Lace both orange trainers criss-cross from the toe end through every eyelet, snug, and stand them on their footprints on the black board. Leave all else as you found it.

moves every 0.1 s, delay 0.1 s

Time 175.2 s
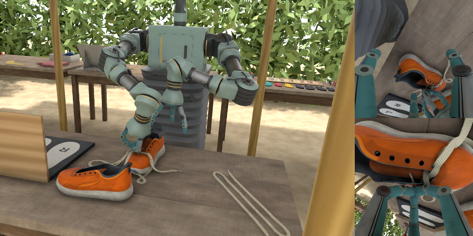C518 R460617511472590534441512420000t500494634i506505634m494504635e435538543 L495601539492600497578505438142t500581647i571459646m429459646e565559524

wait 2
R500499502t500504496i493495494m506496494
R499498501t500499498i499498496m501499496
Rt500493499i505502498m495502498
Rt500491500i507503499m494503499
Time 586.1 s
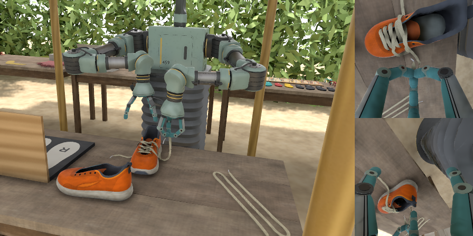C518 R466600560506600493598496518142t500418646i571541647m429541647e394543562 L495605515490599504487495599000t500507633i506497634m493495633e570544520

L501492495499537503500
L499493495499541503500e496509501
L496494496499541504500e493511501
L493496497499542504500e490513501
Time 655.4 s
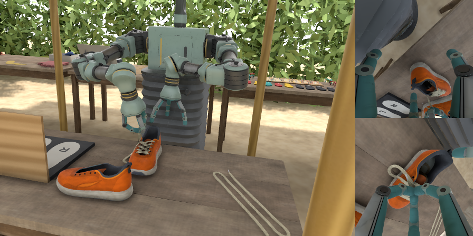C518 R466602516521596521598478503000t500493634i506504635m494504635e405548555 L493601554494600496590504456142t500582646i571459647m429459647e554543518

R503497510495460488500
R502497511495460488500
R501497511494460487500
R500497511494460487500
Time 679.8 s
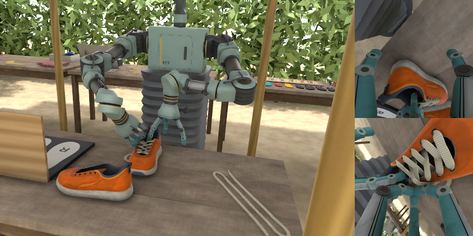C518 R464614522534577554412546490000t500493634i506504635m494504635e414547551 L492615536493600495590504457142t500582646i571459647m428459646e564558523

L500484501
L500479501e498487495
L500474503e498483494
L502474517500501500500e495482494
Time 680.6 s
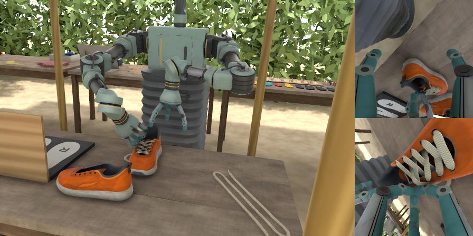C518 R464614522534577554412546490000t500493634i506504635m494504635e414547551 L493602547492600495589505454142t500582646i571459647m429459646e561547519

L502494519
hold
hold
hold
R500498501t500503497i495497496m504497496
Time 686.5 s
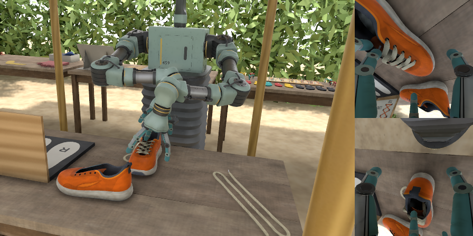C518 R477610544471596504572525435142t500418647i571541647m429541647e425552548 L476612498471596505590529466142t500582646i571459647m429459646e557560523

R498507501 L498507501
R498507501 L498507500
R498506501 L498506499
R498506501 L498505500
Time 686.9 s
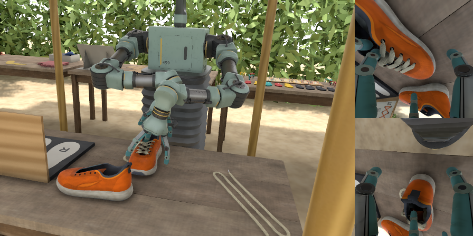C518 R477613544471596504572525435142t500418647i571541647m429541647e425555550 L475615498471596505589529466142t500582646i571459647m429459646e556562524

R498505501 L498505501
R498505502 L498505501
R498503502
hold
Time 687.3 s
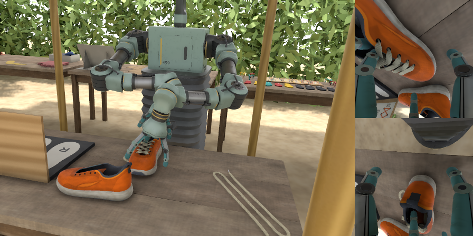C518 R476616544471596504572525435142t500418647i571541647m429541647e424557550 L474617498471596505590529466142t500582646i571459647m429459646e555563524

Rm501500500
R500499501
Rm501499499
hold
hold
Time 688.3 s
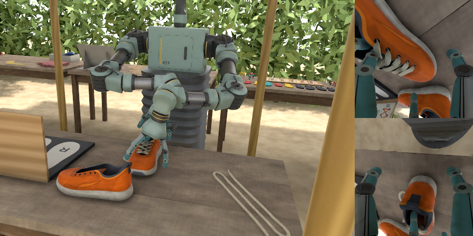C518 R476616544471596504572525435142t500418647i571541647m428541646e424558551 L474618498471596505590529466142t500582646i571459647m429459646e555563525

Rm502499501
hold
L501498501
L501497501
Rm501500501 L501495501
L501494501
L502494501
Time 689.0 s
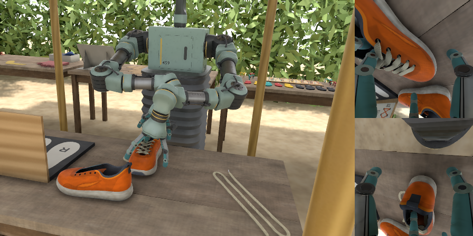C518 R476616544471596504572525435142t500418647i571541647m429541646e424558551 L474617498471596505590529466142t500582646i571459647m429459646e555563524

Rm502499501 L502494501
L502494501
L501494501
L501495500
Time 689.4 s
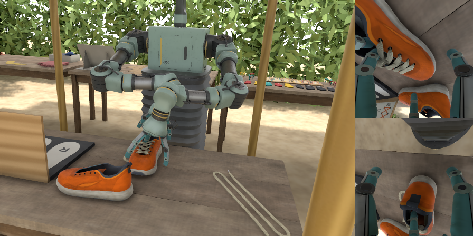C518 R476616544471596504572525435142t500418647i571541647m429541647e424558551 L475616498471596505590529466142t500582646i571459647m429459646e556562524

L500496499
hold
L500498499
hold
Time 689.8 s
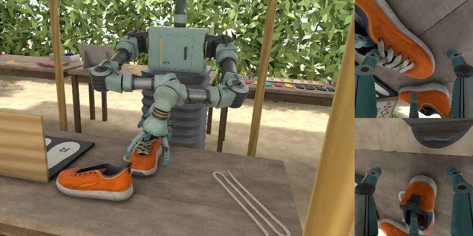C518 R476616544471596504572525435142t500418647i571541647m429541647e424558551 L475615497471596505590529466142t500582646i571459647m429459646e556561524

hold
hold
L499500502
L499501502
L499502502
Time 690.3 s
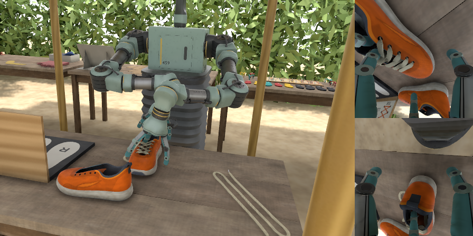C518 R476616544471596504572525435142t500418647i571541647m429541647e424558551 L475615497471596505590529466142t500582646i571459647m429459646e556561524

L499502501
L499502501
Rm501500500 L498502502
L498502502
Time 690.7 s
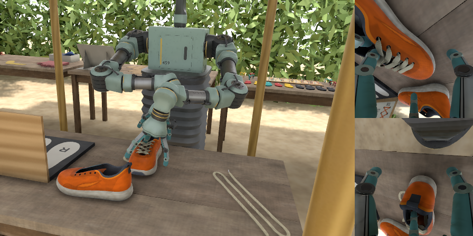C518 R476616544471596504572525435142t500418647i571541647m429541647e424558551 L475616497471596505590529466142t500582646i571459647m429459646e555562524

L498502502
hold
L499500502
hold
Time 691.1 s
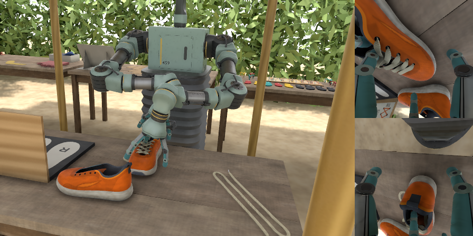C518 R476616544471596504572525435142t500418647i571541647m429541647e424558551 L474617497471596505590529466142t500582646i571459647m429459646e555563524

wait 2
R499499500
R499498498
R499498497 L500498502
R499498497
R499498497 L500498503
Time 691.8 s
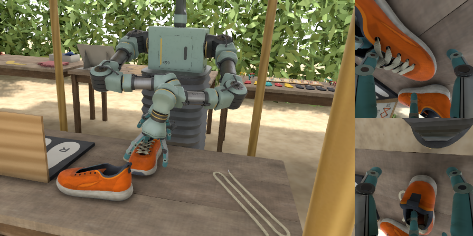C518 R476616543471596504572525435142t500418647i571541647m430541647e424557551 L474617497471596505590529466142t500582646i571459647m429459646e555563524

R498498497 L500499503
R498498496m499500500 L500499504
R499498496 L500499505
hold
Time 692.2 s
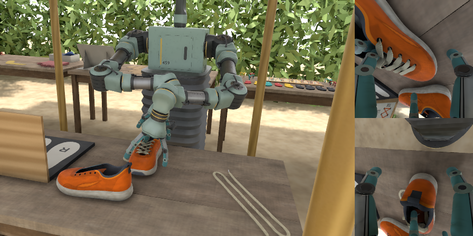C518 R475616542471596504572525435142t500418647i571541647m430541647e424557551 L474617498471596505590529466142t500582646i571459647m429459646e555563524

R500498499m497501499 L501499504
R500497500500500499500 L501497503500500499500i503499499
R500495501499500498500m495503498 L501495503500500498500i504499499
R501494501499500497500m494503497 L502493502499501497500i505499498
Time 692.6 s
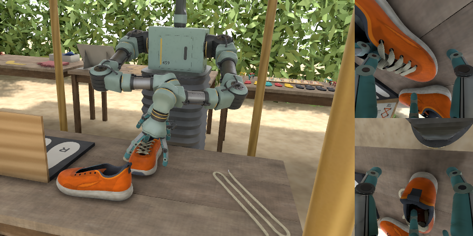C518 R475616541471596504572525435142t500418647i571541647m433539648e424557551 L474617499471596505590529466142t500582646i568459648m429459646e555563524

R502495501499500496500m493504497e495506504 L502494502499501496500i506499498
R503495501499500495500m493504496e495509505 L503494502499501495500i507499498
R503496501499500495500m492504496 L504495502499500495500i507500497
R503496500499500495500m492505496 L504495502499500495500i508500497
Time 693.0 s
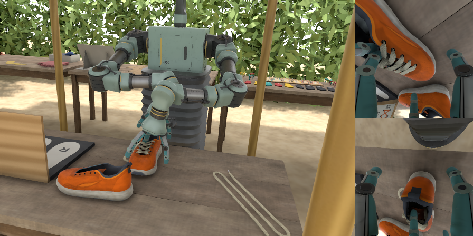C518 R476614541475597503573521435142t500418647i571541647m432539648e422558552 L475616499475597504591525466142t500582646i568459648m429459646e554560523

R503496500499500495500m491505496 L504495502499500495500
R503495500499500494500 L503494502499501494500i509499497
R503494500498500494500m491505496 L503493503499501493500
R503493500498500493500m491505495 L503492503499501493500i510499496
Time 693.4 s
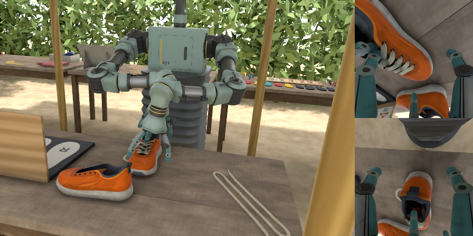C518 R477613542481598503574516435142t500418647i571541647m431540647e420560553 L476614499481598503592519466142t500582646i568459648m429459646e553558522

R502493501498500493500m490505495 L503491503499501493500
R502491501m489506495 L502490503499501494500i511499495
R501489500499500497500m489506495 L501489503
R501487500499500498500m489505495 L501488504i512498495
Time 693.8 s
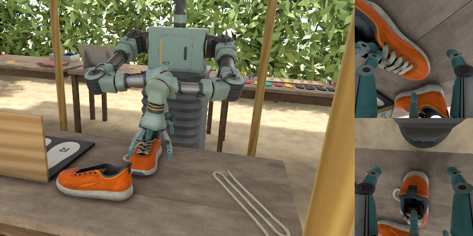C518 R479612542489599501575509435142t500418647i571541647m431541647e418562555 L478612499489599502593511466142t500582646i568460648m429459646e551554521

R501487499m489505494 L501487504500501499500
R501487500 L501487503i512498495
R501486500499500499500e499494498 L501486504500501499500i513498494
R502484500m488506493e501491497 L503484504e500495498
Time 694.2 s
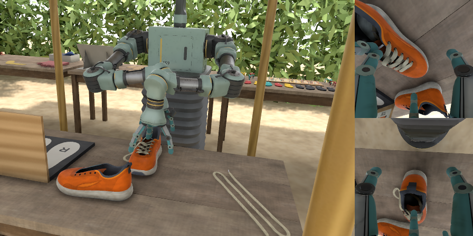C518 R479608542491600501576508435142t500418647i571541647m431540648e417559554 L478608499491600501594509466142t500582646i569460647m429459646e550551520

R504481500e502488495 L504481504i513497494
R505478500m487506493e504482492 L506479504
R506478500e505482492 L506479504i514496494
R504484500 L505485504
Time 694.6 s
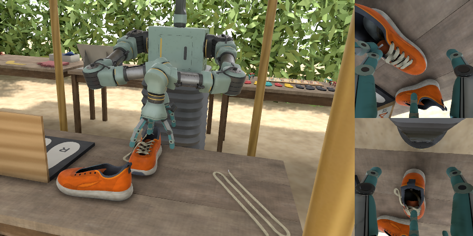C518 R480603542491600500576507435142t500418647i571541647m431540647e417555552 L479603499491600501594509466142t500582646i569460647m429459646e551548519

Rm486507493
hold
Rm486507492 L499498504
Rm486507492 Li514497493
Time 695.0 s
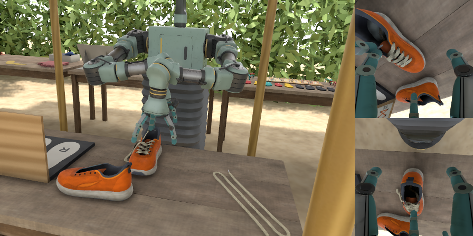C518 R481599542491600501576507435142t500418647i571541647m430540647e418551551 L480599499491600501594509466142t500582646i570459647m429459646e553545519

hold
R500498499 L500499504
R504497497m486507492 L504498503
R510496495m485507492 L510497501
R515495493499501500500 L514495499i515496492
R517494493m485508492 L517495498
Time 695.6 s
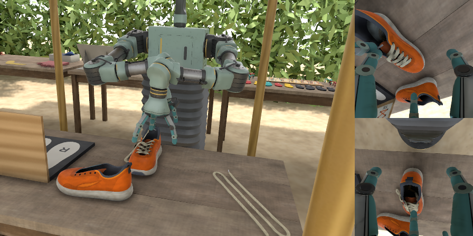C518 R483599542491600501576507435142t500418647i571541647m430540647e420551550 L481599499491600501594508466142t500582646i570459647m429459646e554545519

R520491493 L520492499
R522488495499500500500 L524489500500501499500i516496492
R524486495499499499500e523494493 L526486501i516496492
R525485496 L527486501500501498500
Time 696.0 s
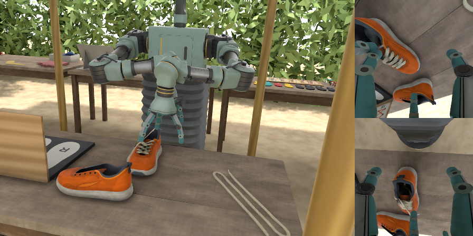C518 R489597540492600501576507435142t500418647i571541647m430540647e426548547 L488597497491600501594508466142t500582646i570460647m429459646e560544518

R525485496499499498500 L528486501i517496492
R526485496 L528486501501500498500i517495492
R529485496499499498500m485508491 L531485501500500498500
R532485495498499498500e529493495 L535484501500500498500
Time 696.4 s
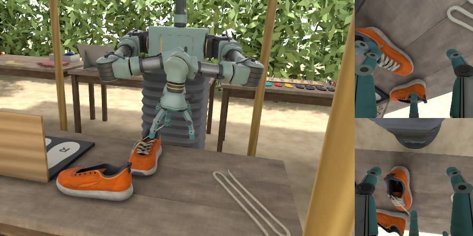C518 R498592539493600501577506436142t500418647i571541647m430541647e433545545 L497592495493600500594507467142t500582646i570459647m429459646e567540519

R535484495498498498500m485509491e532497497 L539484501500500498500
R536484495498498497500m484509491e533497498 L540484501501499497500i516496492
R537484495499498497500e533496499 L540483501501499497500
R536485495499498497500m484509491 L539485501501499497500
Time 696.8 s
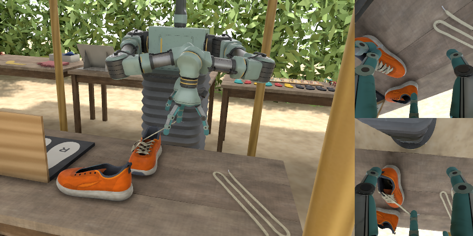C518 R510588538495600500578503438142t500418647i571541647m430540647e444543543 L510587494495600500595504469142t500582646i571459647m429459646e577535520

R530498495 L533498502500500498500
R523514495499499498500 L526514502500500498500
R517528496499499498500 L520529503i517496491
R513535496e513540511 L516535503501500498500
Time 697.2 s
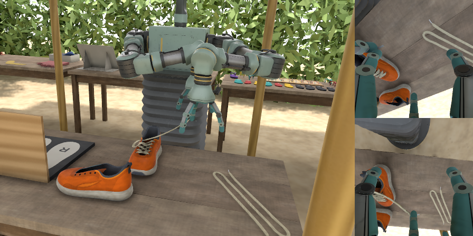C518 R521586537498600500579501439142t500418647i571541647m429541647e454543543 L522586493498600499596502471142t500582646i570459647m429459646e586534523

R509540497e511545514 L511540503
R505544498m484509490e508548517 L507544503i518495491
R502547498e505548519 L503548504
R500549498e504547522 L501549504
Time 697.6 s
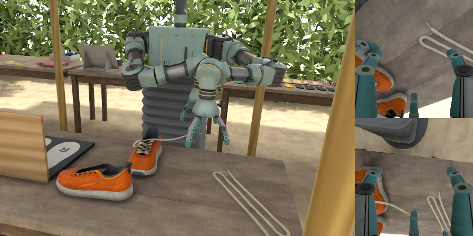C518 R525600536500600500580500440142t500418647i571541647m429541647e458556547 L527599492500600500596500472142t500582646i570460647m429459646e589542525

R499550498e504547524 L500550505i518495490
R499550498 L500550505
R498548498 L500548505i518494490
R498543499 L500544504i519494490
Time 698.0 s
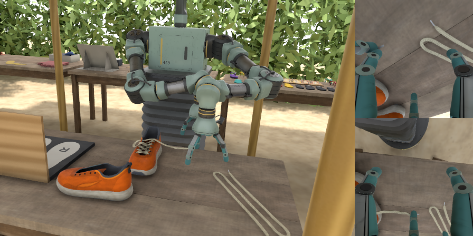C518 R526616536500600500580500440142t500418647i571541647m429541647e460571554 L527616492500600500596500472142t500582646i570460647m429459646e588553527

R498530504 L499531499
R499516510m484509490 L497516492
R499504516 L497504486
R500497519e498505504 L497497483
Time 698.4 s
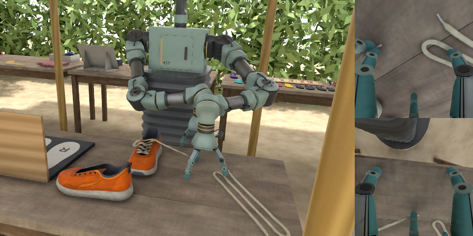C518 R526628537499600499580500440142t500418647i571541647m426543645e461580560 L527628491500600500596500472142t500582646i575458645m429459646e586560529

R501491517m493504495e499500501 L498491486i508497495
R501485512m501500500 L499484491i499500500e493496496
R501473507m511494507 L499472496i487504507
R500463503m513493508 L499462499i485504508
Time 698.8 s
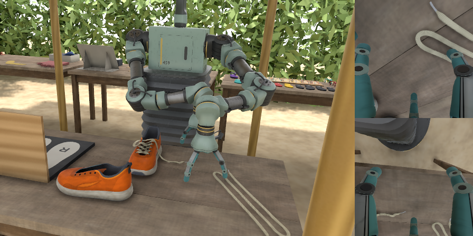C518 R526626542499600499580500440142t500418647i571541647m416549638e460580560 L527626486500600500596500471142t500582646i587454638m429459646e583559528

R499466502m510494506 L499466500i488503506
L500478501
R499492502 Li497501501
Rm501499501
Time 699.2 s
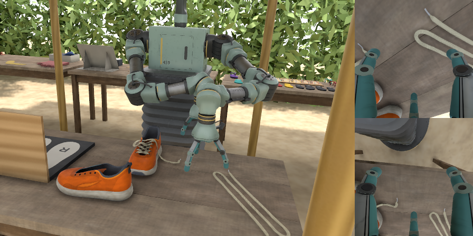C518 R526616543499600499580500440142t500418647i571541647m428542646e459571554 L526616485500600500596500471142t500582646i572458646m429459646e584554526

hold
R499497501 L499498502t500497500i497502500m503502500
R494485498 L494485504t500489500i490506500m510506500
R488469495e489478486 L487469507t500487500i489506500m511506500
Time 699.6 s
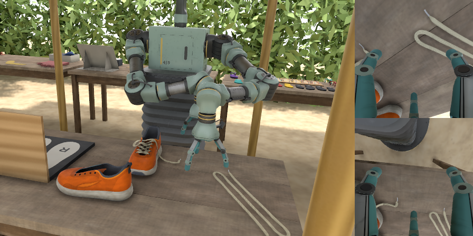C518 R527616543499600499580500440142t500418647i571541647m429541647e459571554 L526616486500600500596500471142t500580646i569460647m431461646e584554526

R482465494499497499500 L485468509499501500500t500489500i490506500m511506500
R480473496499494499500 L487481510500502500500t500493500i490506500m511506500
R479484499499492499500 L491496510500504499500t500495500i490506500m511506500
R480489500499491499500 L492502510500504500500t500496500i490506500m511506500
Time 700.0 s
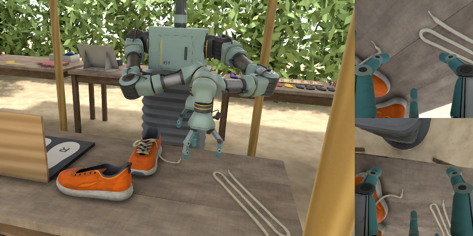C518 R521606541500600498582498443142t500418647i571541647m429541647e454564550 L522608488500600500595500470111t500566647i555468647m446469647e583549524

R480490500499491499500 L493503510500504500500t500494500i490506500m511506500
R480490500499491499500 L493503510500504500500t500492500i490506500m511506500
R479491499499491499500 L493503510500504500500t500491500i490506498m510506496
R479492500499491500500e481502502 L492504510500505500500t500491500i490506494m510506492
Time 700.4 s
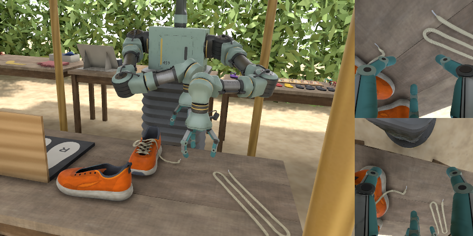C518 R515603540502600497588497452142t500418647i571541647m429541647e447562549 L520609491500600500594500465086t500558647i543475647m459476646e582550524

R479492500499490500500 L492504509500504500500t500491500i490506490m511507487
R479492500499490500500 L492503509500504500500t500491500i489506488m511506490
R479493500499491499500 L493503510500504500500t500488494i490506492m510506494
R478494500499491499500 L493503510500505500500t500488490i490505496m509505498
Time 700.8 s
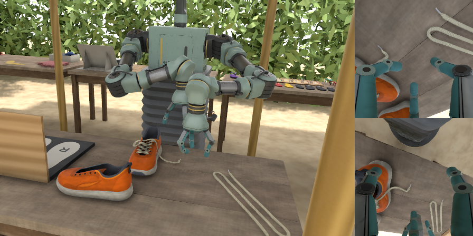C518 R508601540503600496593496462142t500418647i571541647m429541647e440562550 L518611494500600500592500461057t500546646i528484635m473485634e581551525

R478494500499491499500 L493503510500505500500t500488488i491505499m511506500
R478494500499491499500 L493503509500504500500t500489492i489506500m510506500
R478495500499491500500e477496502 L493504510500504500500t500491496i495503500m505503500
R478496500499491500500 L493504510500504500500t500493498i495503499m503502499
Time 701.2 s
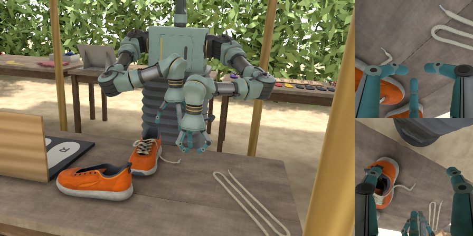C518 R500599540505600495596494472142t500418647i571541647m429541647e433562551 L516612497500600500590500456029t500530634i517490633m485491633e581553525

R478496500499491500500 L493504510500504500500t500495499i497502499
R478497500499491499500 L493503509500504500500t500495500
R478497500499491499500 L492503509500504500500t500493500
R478498500499491499500 L492503510500504500500t500494500
